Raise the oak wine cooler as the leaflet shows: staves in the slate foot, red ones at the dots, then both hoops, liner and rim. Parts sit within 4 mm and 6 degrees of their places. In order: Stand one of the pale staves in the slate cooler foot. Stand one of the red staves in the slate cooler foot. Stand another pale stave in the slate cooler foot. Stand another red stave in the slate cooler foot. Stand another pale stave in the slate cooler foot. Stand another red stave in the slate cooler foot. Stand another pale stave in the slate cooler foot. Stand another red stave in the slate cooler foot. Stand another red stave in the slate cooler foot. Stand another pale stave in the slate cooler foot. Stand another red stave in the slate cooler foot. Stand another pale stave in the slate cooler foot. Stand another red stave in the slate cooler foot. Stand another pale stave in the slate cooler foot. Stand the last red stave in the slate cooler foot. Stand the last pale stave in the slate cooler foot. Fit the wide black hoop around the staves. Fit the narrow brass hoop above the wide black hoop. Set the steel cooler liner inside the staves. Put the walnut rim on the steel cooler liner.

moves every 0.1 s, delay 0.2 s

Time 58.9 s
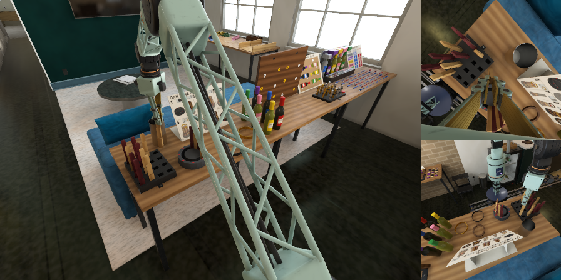C537 R430642482500600500543500590008e476509385

R512501501500543500500
R513500501500544499500
R514501500500543499500
R513501500500543500500
R513501500500544500500
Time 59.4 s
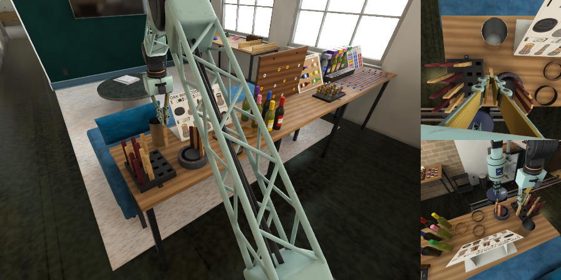C537 R437643482500600500594500533008e480507385

R513500501500544500500
R513502501500543500500
R513501500500543500500
R513501500500543500500
R513501501500541500500
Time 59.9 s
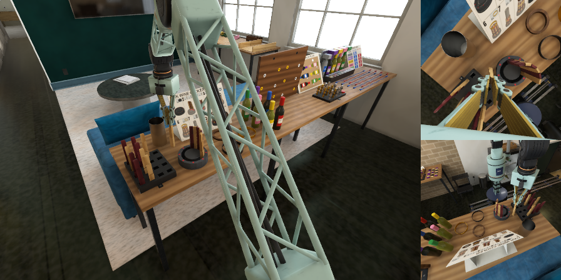C537 R443644482500600500593500463008e483506385

R513501501500538500500
R514502501500529500500
R516502502500518499500
R523503505500508499500
R530504508
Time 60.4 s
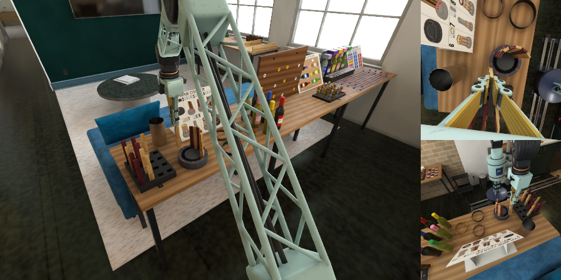C537 R451645483500600500552500415008e487504385

R527505508
R518504505
R509502502
R503500501500500499500
hold
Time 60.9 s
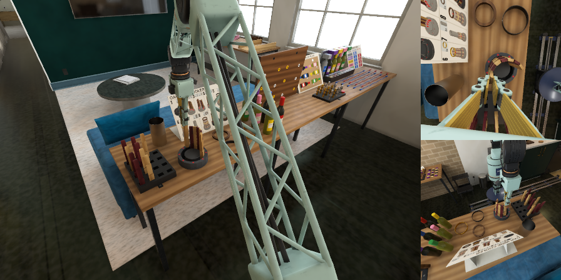C537 R462647486500600500548500413008e493505387

hold
R501505501
R502510502
R501515502500501501500
R500515500
